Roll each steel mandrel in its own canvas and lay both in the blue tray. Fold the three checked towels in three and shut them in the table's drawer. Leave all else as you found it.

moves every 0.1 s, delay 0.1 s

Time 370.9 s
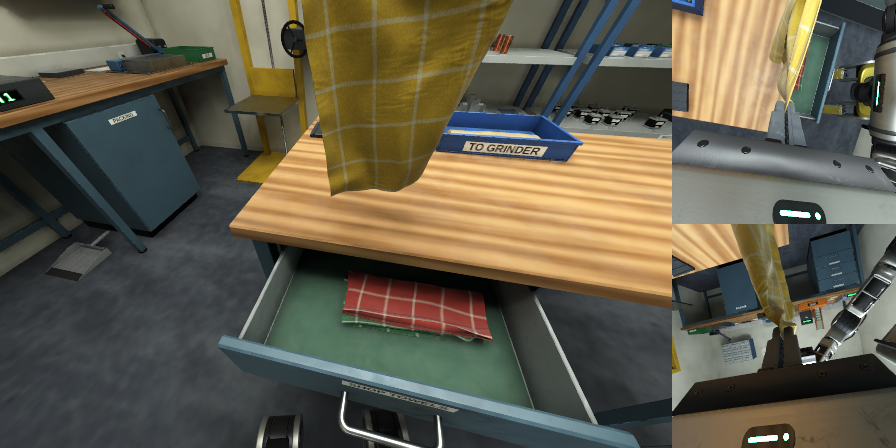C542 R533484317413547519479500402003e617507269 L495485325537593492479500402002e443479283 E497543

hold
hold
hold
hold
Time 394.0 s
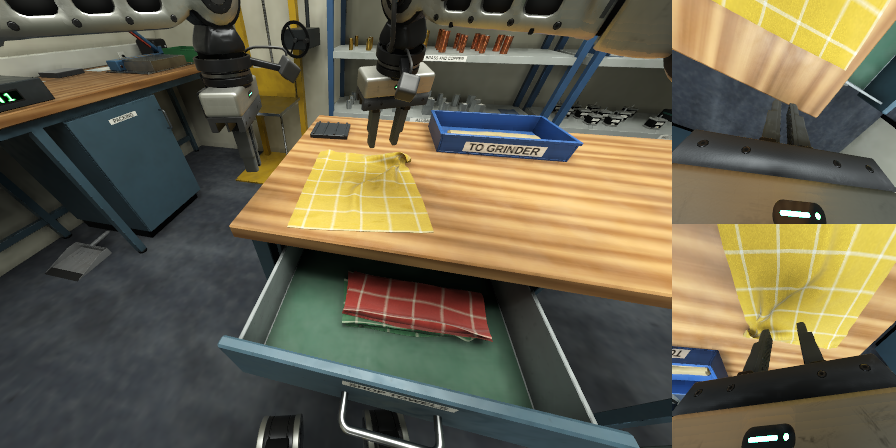C542 R524547360499598521403504478036e576499299 L463550339500600500505500400010e413499288 E497543

R501502492497484497503 L501502479495500500500
R503502491496484497504 L503503478494500500503e496498496
R504502491496483498500 L505504477494500500503e498497497
R505502491497483498500 L506505477494500500494
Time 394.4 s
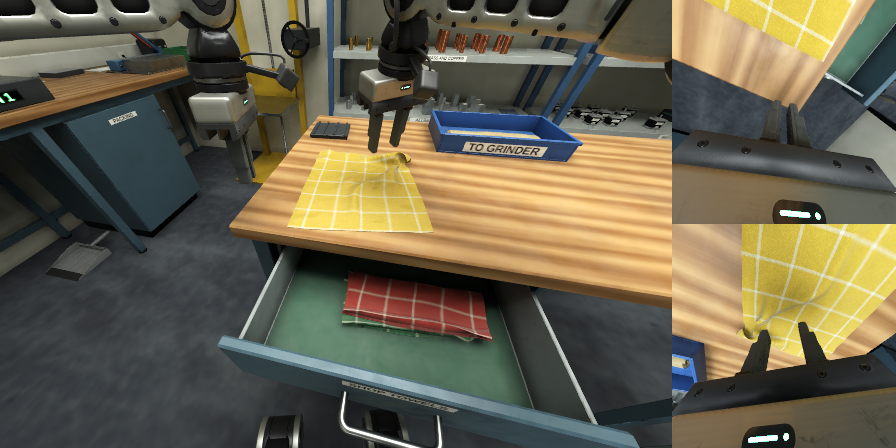C542 R524548356499599515412506452040e578500298 L464551329499600491505491401013e410498286 E497543

R505502491497482497500 L507505477494500500500
R506503491497482497500 L508506477494500500500
R507503491497482498503e507500497 L509506477495500500500
R507503490497482498500 L510506477495500499500
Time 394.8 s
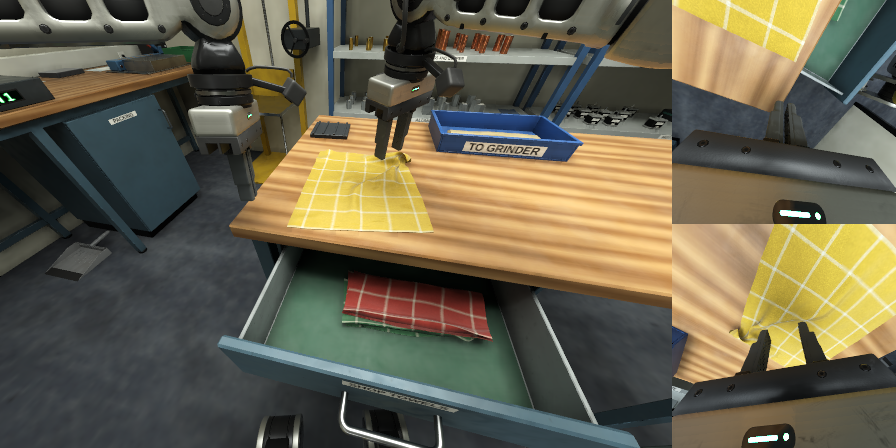C542 R526549352499599511426506433040e580501298 L466553320499599484505484401005e409499286 E497543

R506503490497483499500 L510506478494500499500
R507503491497484499500 L511506479494500499495e502499501
R507503492497484499500 L511506480495500500500
R507502492498485499500 L510506481496500500500
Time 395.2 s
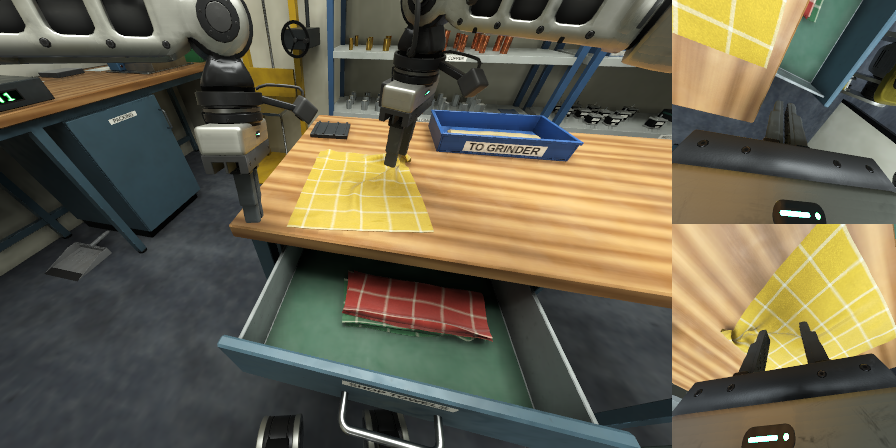C542 R529550348499600506446504416043e583502297 L471555311500597476504476403005e409499286 E497543

R507503493498486499503 L510506482496500499500
R506503494498488499500 L510505484496500499500
R506503494498489499500 L509505486496500499500
R505502495498490499500 L507504488497500499500
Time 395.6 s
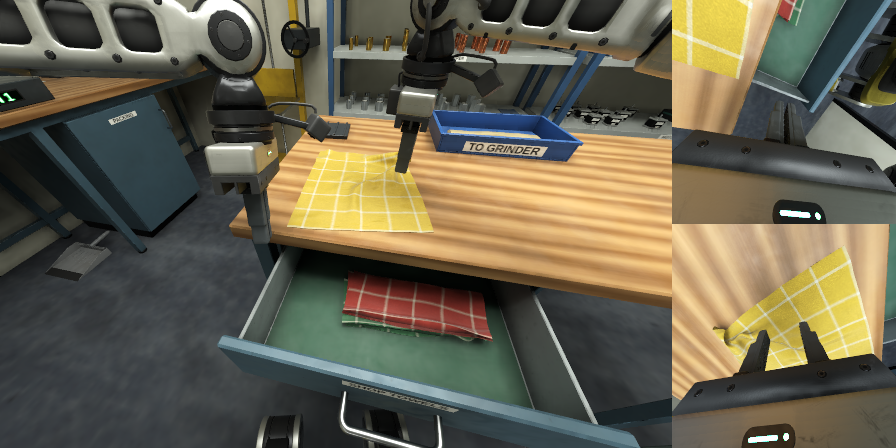C542 R532551345499600503465502406043e586503296 L475558303501595470504470405000e410500287 E497543

R504502496498492499500 L506503490498500500500
R503501497499495500500 L505503493498500500500
R502501498499497500500 L503502496
R501500499500498500500 L501501498
